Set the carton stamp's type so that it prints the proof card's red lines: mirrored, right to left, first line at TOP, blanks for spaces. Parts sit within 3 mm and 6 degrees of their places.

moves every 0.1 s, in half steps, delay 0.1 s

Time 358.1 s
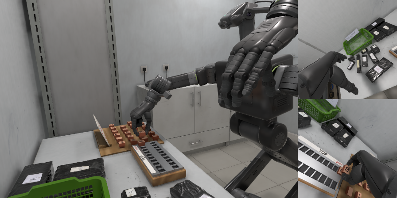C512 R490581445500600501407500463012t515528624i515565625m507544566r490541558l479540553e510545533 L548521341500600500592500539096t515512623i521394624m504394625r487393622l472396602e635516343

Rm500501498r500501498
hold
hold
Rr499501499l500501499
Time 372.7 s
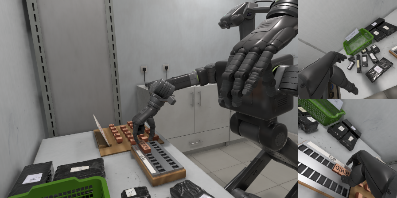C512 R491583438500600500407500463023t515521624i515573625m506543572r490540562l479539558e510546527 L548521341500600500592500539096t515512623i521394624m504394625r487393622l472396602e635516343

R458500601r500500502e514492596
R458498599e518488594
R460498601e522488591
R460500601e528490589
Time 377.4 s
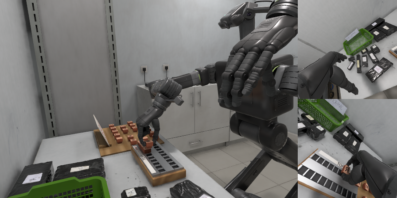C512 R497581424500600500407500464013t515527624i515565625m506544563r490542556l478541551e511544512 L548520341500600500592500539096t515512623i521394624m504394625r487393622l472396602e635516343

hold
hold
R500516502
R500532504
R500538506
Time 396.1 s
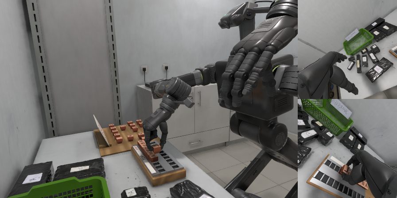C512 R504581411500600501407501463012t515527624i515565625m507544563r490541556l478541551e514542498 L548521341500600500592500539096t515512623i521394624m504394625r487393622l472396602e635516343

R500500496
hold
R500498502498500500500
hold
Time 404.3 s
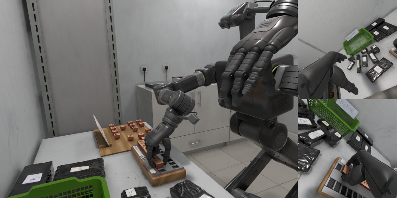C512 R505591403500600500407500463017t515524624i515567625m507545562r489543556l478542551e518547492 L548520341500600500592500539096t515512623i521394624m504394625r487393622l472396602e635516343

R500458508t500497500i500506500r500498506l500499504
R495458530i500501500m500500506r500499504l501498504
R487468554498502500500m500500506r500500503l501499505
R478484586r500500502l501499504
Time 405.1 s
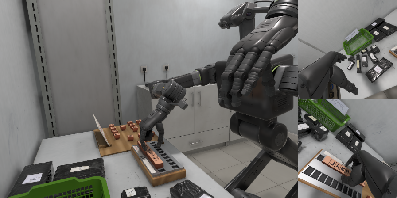C512 R499584424499600500406499465024t515520624i515573625m507544574r490540564l478539559e511544512 L548521341500600500592500539096t515512623i521394624m504394625r487393622l472396602e635516343

R469498617r500500502e498500612
R469498619502504500500e505498614
R469500619e514496612
R469498619500504500500e521494615
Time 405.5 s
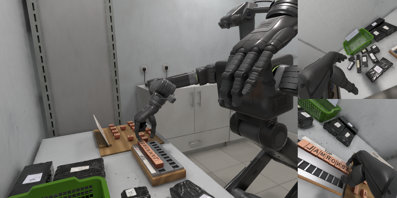C512 R493584447500600500406500467024t515520624i515573625m507544574r490540566l479539559e510544535 L548521341500600500592500539096t515512623i521394624m504394625r487393622l472396602e635516343

R469498617e530492611
R469498619500504498500e538490609
R469496619e544486605
R469498619500504500500e550484601
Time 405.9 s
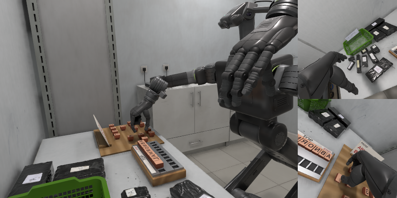C512 R486584470500600500405500469024t515520624i515573625m507544574r490540566l479539559e515542557 L548520341500600500592500539096t515512623i521394624m504394625r487393622l472396602e635516343

R469498619500504500500e556482595
R469498619500504500500e562480589
R471498617500504500500e564478581
R469502619
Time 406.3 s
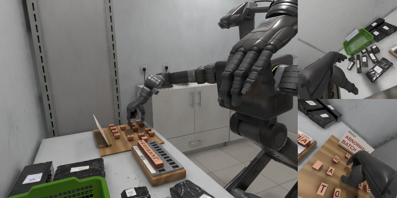C512 R480584493500600500404500472024t515520624i515573625m507544574r490540566l479539559e526539577 L548520341500600500592500539096t515512623i521394624m504394625r487393622l472396602e635516343

R469504613500504500500
R476522595
R482536572
R491532540
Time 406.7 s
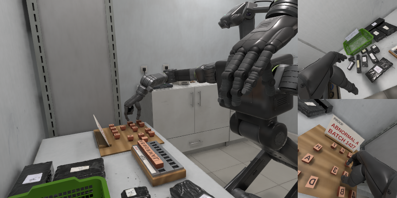C512 R473585514500600499403500474024t515520624i515573625m507544574r490540566l479539559e538535590 L548520341500600500592500539096t515512623i521394624m504394625r487393622l472396602e635515343

hold
hold
R502498500
hold
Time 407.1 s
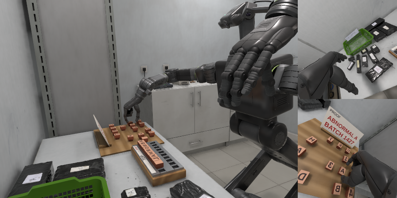C512 R472590519500600500403500474024t515520624i515573625m507544574r490540566l479539559e540535592 L548520341500600500592500539096t515512623i521394624m504394625r487393622l472396602e635515343

hold
hold
R502498500
R502498498
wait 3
R502516500t500501500i500499500
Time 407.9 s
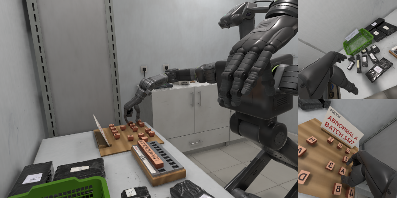C512 R472590519500600500403500474024t515520624i515573625m507544574r490540566l479539559e540535592 L548520341500600500592500539096t515512623i521394624m504394625r487393622l472396602e635515343

R502534500t500505499i500494499m500500499r500500499l500500499
R502538500t500502500i500498500m499500500r500501500l500500501
R502526500t500506500i500496500r500500501
R502512502i500497501r500500501
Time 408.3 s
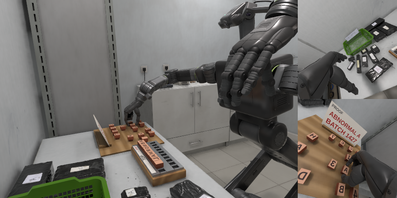C512 R472596519500600500403500474019t515523624i515570625m506544574r490540566l478539559e540537591 L548520341500600500592500539096t515512623i521394624m504394625r487393622l472396602e635515343

R502500502t500503500i500496500
R502470500t500503500i500495500
R502440494t500503500
R509420476t500502500i500496499l501500499
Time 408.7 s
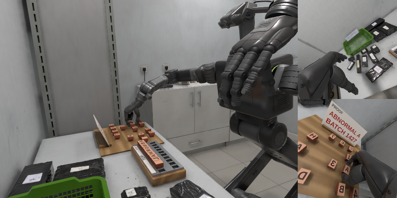C512 R472594519500600500403500474014t515526624i515567626m506544574r490540566l478539560e540537591 L548520341500600500592500539096t515512623i521394624m504394625r487393622l472396602e635515343

R515420454t501507499i501492498m500500498r500500498l501500498
R522442424502498500500t501511497i502488496m500500497r500500497l501500497e455498463
R528468401502496500500t501512497r500500497
R530486389t501514497i501487497m500500497r500500497l501500497
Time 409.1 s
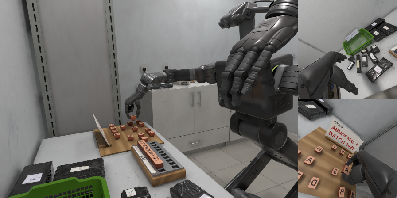C512 R475581508500600500404500473013t515527624i516565625m506544572r490540564l479539558e535535588 L548520341500600500592500539096t515512623i521394624m504394625r487393622l472396602e635515343

R533494387500498500500m500500497r500500497
R533498387498498500500m500500497r500500497l501500497
R534498389498496500500i502487496m500500497r500500497e442512413
R534498389500496500500t501513496m500500497r500500497l500500498
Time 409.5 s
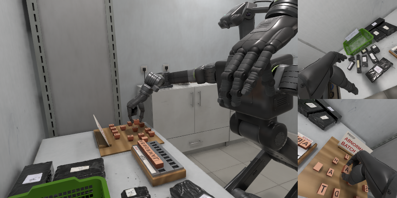C512 R482580486500600500404500472012t515527624i515565626m506544568r490540561l480539555e523539573 L548520341500600500592500539096t515512623i521394624m504394625r487393622l472396602e635516343

R532498389500496500500
R532498389m500500497r500501498l500501498
R532498389500496500500
R532498391e472502389
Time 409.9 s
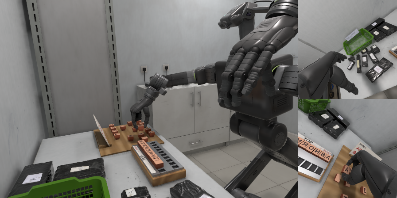C512 R488580464500600500405500469012t515527624i515565625m506544565r491540558l479540553e513541553 L548520341500600500592500539096t515512623i521394624m504394625r487393622l472396602e635516343

R532498389500496502500m500501498r499501499l500501499e478498387
R532496389e486498388
R532498391498498500500e495502386
R530496391498498500500r500501499l500501499e502500388
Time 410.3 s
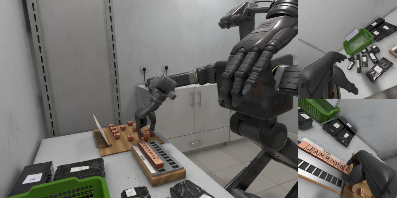C512 R495580441500600501405500467013t515527624i515565625m506545563r490541557l479541552e509542531 L548521341500600500592500539096t515512623i521394624m504394625r487393622l472396602e635516343

R532498393498496500500e510498390
R532498391e518496388
R532498391r500502499e524494391
R532498391500496502500
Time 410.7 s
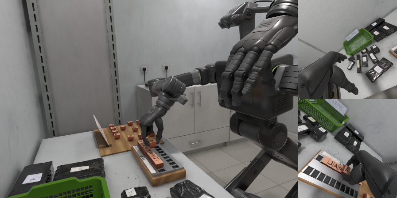C512 R501580419500600500406500466013t515527624i515565625m506545563r490542556l478542551e511541509 L548520341500600500592500539096t515512623i521394624m504394625r487393622l472396602e635515343

R532498393
R526500413e536482415
R519504436498498500500e527474441
R509502468e515480468
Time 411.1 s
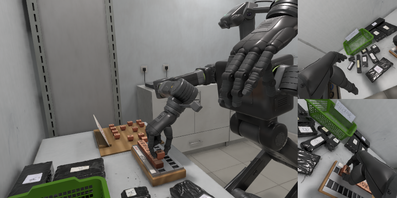C512 R507581400500600501407500464013t515527624i515565625m506545563r490543556l478542551e518539489 L548521341500600500592500539096t515512623i521394624m504394625r487393622l472396602e635516343

R504502490e506494486
hold
hold
hold
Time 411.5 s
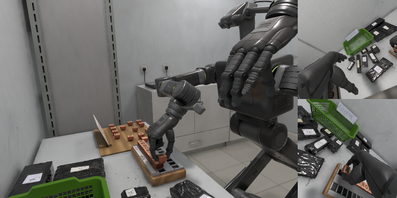C512 R508581397500600500407500463013t515527624i515565625m506545563r490543556l478542551e520537485 L548521341500600500592500539096t515512623i521394624m504394625r487393622l472396602e635516343

hold
hold
hold
R500498504
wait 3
R502514504
R500530504
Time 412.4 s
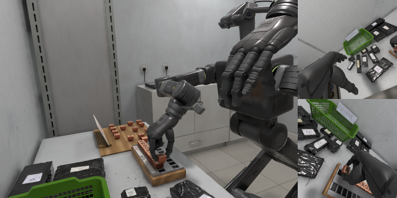C512 R508581397500600500407500463013t515527624i515565625m506545563r490543556l478542551e520537485 L548521341500600500592500539096t515512623i521394624m504394625r487393622l472396602e635516343

R500536506
R500532506t500510498i501491498
R502524504t500503499i500497499
R502520502t500499500i500501500
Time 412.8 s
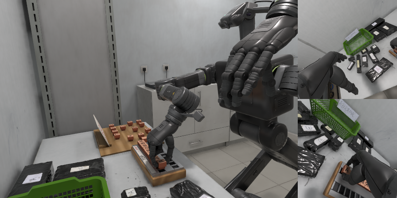C512 R507588397500600500407500463013t515527624i515565625m506545563r490543556l478542551e520541486 L548521341500600500592500539096t515512623i521394624m504394625r487393622l472396602e635516343

R502512502t500499500i500501500
Rt500498500i500502500
Rt500498500i500502500
R500492504t500494500i500506500m500499502r500499501l500499501
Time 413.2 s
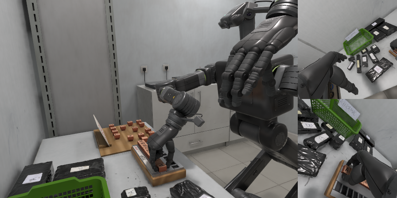C512 R508591397500600500407500463016t515525624i515567626m506545563r490543556l478542551e520542486 L548521341500600500592500539096t515512623i521394624m504394625r487393622l472396602e635516343

R500476504t500496500m500499506r500499502
R500458508m500498507r500498506l500499504
R497458528m500499507r500499504l500499504e486476522
R493468554500498500500m500500506r500498507l501499506e475482547
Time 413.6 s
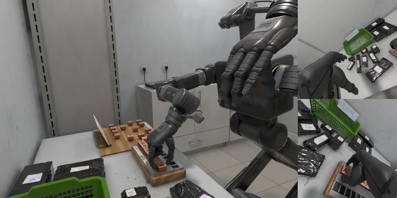C512 R507587398500600500407500463022t515521624i515573626m506544568r490542558l478541552e520541487 L548521341500600500592500539096t515512623i521394624m504394625r487393622l472396602e635516343

R486484586r500499505e464494577
R484496606500496500500l501499504e462504599
R481502618m500500501r500500502l500500502e466506611
R481500620500496498500m500500501e473504615
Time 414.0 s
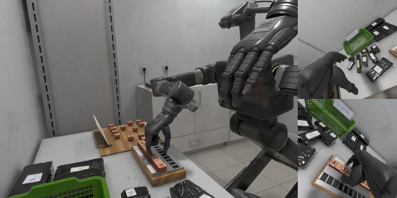C512 R505583412499600500408499462023t515521624i515574626m506543573r490540565l479539558e513539500 L548521341500600500592500539096t515512623i521394624m504394625r487393622l472396602e635516343

R483498618e483502616
R483498618e491502616
R483498618502498500500e499500618
R481498618502496500500e507498620
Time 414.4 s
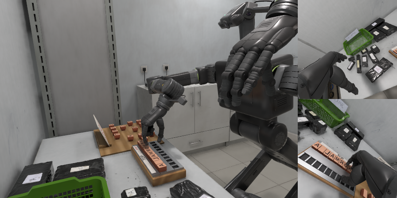C512 R501584435500600499408500460023t515521624i515574626m506543574r490540566l479539559e509539524 L548520341500600500592500539096t515512623i521394624m504394625r487393622l472396602e635516343

R481498618500496500500e517494622
R481498618500496500500
R483498618
R483498620500498500500
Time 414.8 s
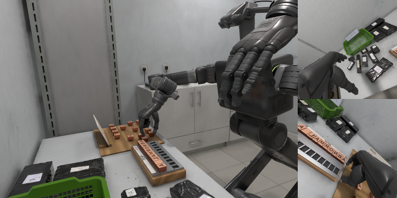C512 R497584458500600500409499458023t515521624i515574626m506543574r490540566l479539559e511539548 L548520341500600500592500539096t515512623i521394624m504394625r487393622l472396602e635515343

R481498620500496498500
R481498618
R481498618500498500500e570478602
R483500618500498500500
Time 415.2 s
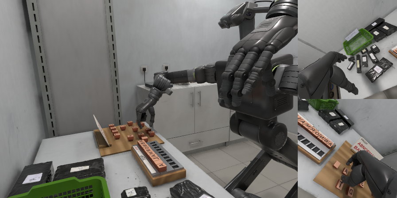C512 R493583481500600500410500456023t515521624i515574626m506543574r490540566l479539559e522537572 L548520341500600500592500539096t515512623i521394624m504394625r487393622l472396602e635516343

R481498618500496500500
R481498616
R481500618502498500500
R483506614500498500500
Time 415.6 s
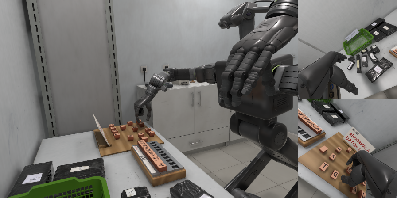C512 R489584504500600500411500454023t515521624i515574626m506543574r490540566l479539559e538533590 L548520341500600500592500539096t515512623i521394624m504394625r487393622l472396602e635516343

R486520594500498500500
R490534570500498500500
R495530538
R498516516
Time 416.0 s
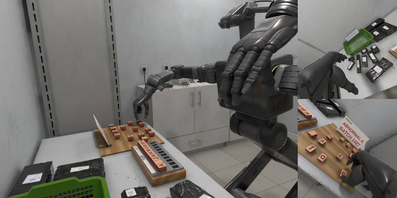C512 R486587523500600500412500453023t515521624i515574626m506543574r490540566l479539559e551530599 L548520342500600500592500539096t515512623i521394624m504394625r487393622l472396602e635516343

hold
hold
R502498500
hold
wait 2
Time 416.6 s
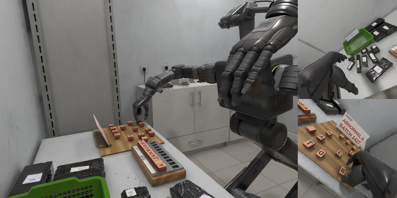C512 R485590525500600500412500453023t515521624i515574626m506543574r490540566l479539559e552530600 L548520341500600500592500539096t515512623i521394624m504394625r487393622l472396602e635516343

hold
R502498498
hold
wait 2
R500518498t500501500i500497500
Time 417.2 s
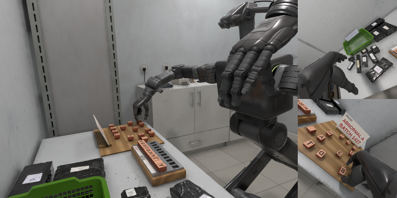C512 R485590524500600500412500453023t515521624i515574626m506543574r490540566l479539559e552530600 L548520341500600500592500539096t515512623i521394624m504394625r487393622l472396602e635516343

R500536498t501506499i501493499m500500499r500500499l500500499
R500540500t500505500i500495500m500501500r499500500l501500500
R502526500i500495500
R502514500t500502500i500496500m500500501r500500501l500500501
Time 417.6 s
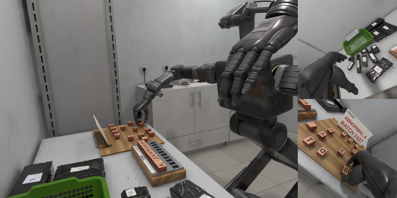C512 R485596524500600500412500453016t515525624i515569625m506544573r490540566l479539559e551531599 L548520341500600500592500539096t515512623i521394624m504394625r487393622l472396602e635516343

R502498500t500503500i500495500
R502470500t500501500i500499500
R502440496t500503500i500496499m500500499r500500499
R504420478500502500500t501508498i501491497m500500497r500500497l501500498
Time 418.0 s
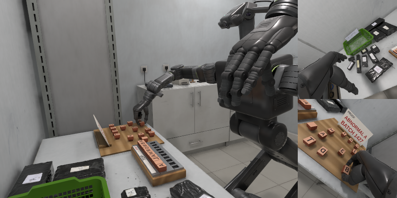C512 R485594524500600500412500453014t515526624i515567626m506543574r490540566l478539560e551531599 L548520341500600500592500539096t515512623i521394624m504394625r487393622l472396602e635516343

R509420456t501512497i501487496
R516442428500502500500t501512497m500500497r500500497l501500497
R518468408500504500500t501513497i502488497m500500497r500500497e433508459
R520488396500506500500m500500497r500500497l501500498
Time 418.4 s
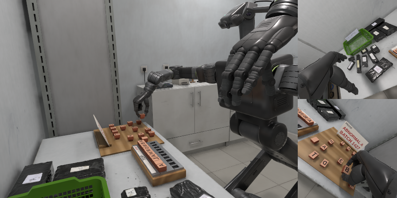C512 R487581514500600500411500454013t515527624i515565625m506544571r490540563l479539557e547531597 L548520341500600500592500539096t515512623i521394624m504394625r487393622l472396602e635516343

R520494394m500500497r500500497l500500498
R522500396500504500500m500500497r500500497l500500498
R522498396500504500500
R522498394500506500500m500500497r500501497l500501498e422512406
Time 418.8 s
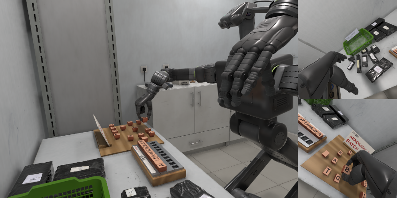C512 R491580493500600500410500457013t515527624i516565625m506544567r490540560l479540555e531533584 L548520341500600500592500539096t515512623i521394624m504394625r487393622l472396602e635516343

R522498396e430508402
R522498396500504502500e436508393
R522498396500504502500m500501498r499501499l500501498e444510389
R522498396500506500500e453508385
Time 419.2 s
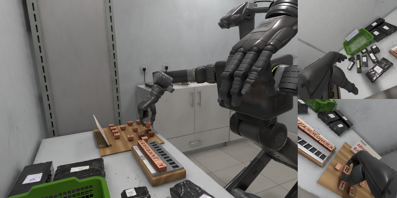C512 R496580472500600500408500460013t515527624i516565625m507544565r490541557l479541553e518536565 L548521341500600500592500539096t515512623i521394624m504394625r487393622l472396602e635516343

R520498400500506500500e462506387
R518500416r500501499l500501499e474506405
R513504440e486506432
R509504468498502500500
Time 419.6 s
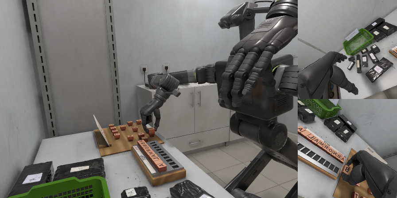C512 R500580454500600501407500463013t515527624i516565625m507545563r490542556l478542551e510537543 L548521341500600500592500539096t515512623i521394624m504394625r487393622l472396602e635516343

R504504490
hold
hold
hold
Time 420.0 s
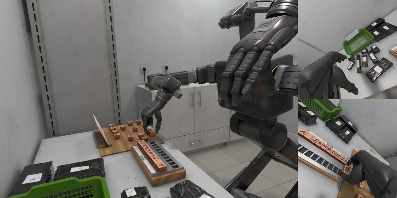C512 R500581451500600500407500464013t515527624i516565625m507545563r490542556l478542551e509538539 L548520341500600500592500539096t515512623i521394624m504394625r487393622l472396602e635516343

hold
hold
R500498504
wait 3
R500514504
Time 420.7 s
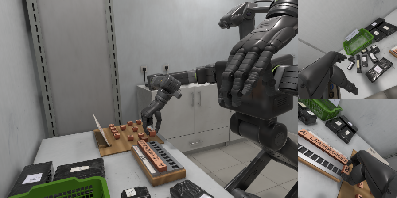C512 R500581451500600500407500464013t515527624i516565625m507545563r490542556l478542551e509538539 L548521341500600500592500539096t515512623i521394624m504394625r487393622l472396602e635516343

R500530504
R500536504
R500530502t501510498i501491498r500501500
R500524502t500503499i500497499
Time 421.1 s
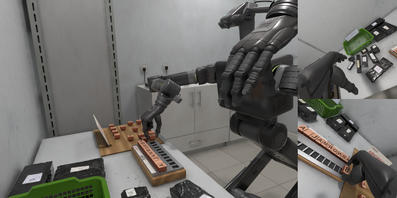C512 R500587451500600500407500464013t515527624i516565625m507545563r490542556l478542551e510541539 L548521341500600500592500539096t515512623i521394624m504394625r487393622l472396602e635516343

R502522502t500499500i500501500r500499500
R502514502t500498500i500501500r500499500
Rt500498500i500502500
Rt500498500i500502500
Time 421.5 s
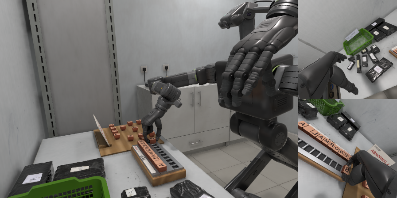C512 R500591451500600500407500464016t515525624i515567625m507545563r490542556l478542551e510543540 L548521341500600500592500539096t515512623i521394624m504394625r487393622l472396602e635516343

R500492502t500495500i500506500m500500502r500500501l500499501
R500476504t500496500m500499506r500498503l501497503
R498460508m500498507r500499506l501498506
R491458526i500502500m500499507r500499504l501499504e499472524
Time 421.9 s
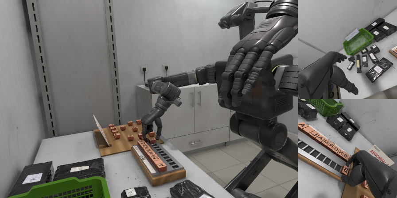C512 R500588452500600500407500464022t515521624i515572625m507544567r490541558l478540553e510543540 L548521341500600500592500539096t515512623i521394624m504394625r487393622l472396602e635516343

R481468548m500500505r500500503l500500502
R470484573m500501504r500500502l500500502
R464496593500498500500
R460502603r500500502
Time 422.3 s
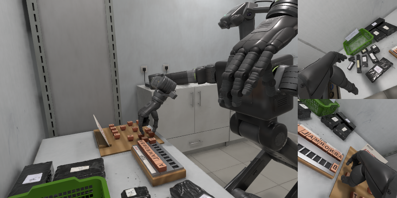C512 R495583462500600500407500464023t515520624i515573625m507543573r490540562l478540557e511539548 L548521341500600500592500539096t515512623i521394624m504394625r487393622l472396602e635516343

R460506601r500500502l500500502e544490597
R466522585r500500502e540494577
R477536562r500500502
R487532536l501500501
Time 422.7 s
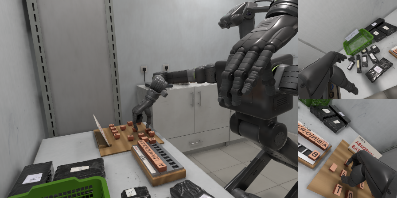C512 R488586480500600500407500463024t515520624i515573625m507544574r490540565l478540559e519537567 L548520341500600500592500539096t515512623i521394624m504394625r487393622l472396602e635516343

R494514514
hold
hold
hold
R502518500t500502500i499497500
